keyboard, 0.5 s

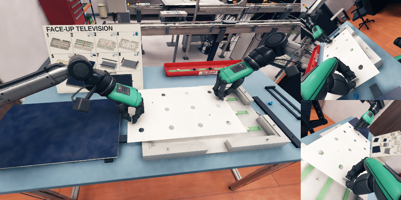R 291 368 385, -1 100 0, -99 -1 -10, 0, tips 15 40 124, 23 52 125, 6 52 126, -10 42 56, -22 42 51. L -58 368 269, 0 100 -1, -99 0 -11, 0, tips 14 -40 124, 23 -52 126, 5 -52 125, -10 -43 56, -22 -42 51. Base. Head -6 40. Camera 447, 1 72 70, 100 -1 0

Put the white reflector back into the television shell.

R> d87 f22 w10 L> d87 f22 w11
